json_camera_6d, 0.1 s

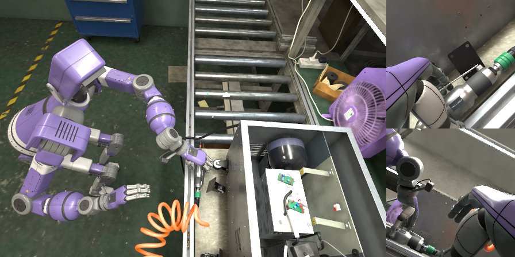R -191 250 871, 91 5 40, 37 -51 -78, 62, tips 15 8 124, 21 85 126, 4 85 125, -13 86 121. L 27 178 971, 16 59 79, -95 -12 28, 58, tips 15 -10 124, 21 -84 126, 3 -83 126, -12 -84 122. Camera 1689, 5 -55 -83
{"right": {"position": [-0.191, 0.250, 0.871], "rotation": [-0.163, -0.859, 0.486, 0.373, -0.509, -0.776], "gripper": 0.062, "thumb": [0.015, 0.008, 0.124], "index": [0.021, 0.085, 0.126], "middle": [0.004, 0.085, 0.125], "ring": [-0.013, 0.086, 0.121]}, "left": {"position": [0.027, 0.178, 0.971], "rotation": [-0.256, 0.796, -0.549, -0.954, -0.116, 0.277], "gripper": 0.058, "thumb": [0.015, -0.010, 0.124], "index": [0.021, -0.084, 0.126], "middle": [0.003, -0.083, 0.126], "ring": [-0.012, -0.084, 0.122]}}

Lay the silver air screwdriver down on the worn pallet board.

{"right": {"position": [-0.191, 0.250, 0.871], "rotation": [-0.163, -0.859, 0.486, 0.373, -0.509, -0.776], "gripper": 0.062, "thumb": [0.015, 0.008, 0.124], "index": [0.021, 0.086, 0.126], "middle": [0.004, 0.086, 0.125], "ring": [-0.013, 0.086, 0.121]}, "left": {"position": [0.025, 0.166, 0.953], "rotation": [-0.255, 0.796, -0.549, -0.954, -0.115, 0.277], "gripper": 0.058, "thumb": [0.015, -0.010, 0.124], "index": [0.020, -0.084, 0.126], "middle": [0.004, -0.084, 0.126], "ring": [-0.012, -0.084, 0.122]}}
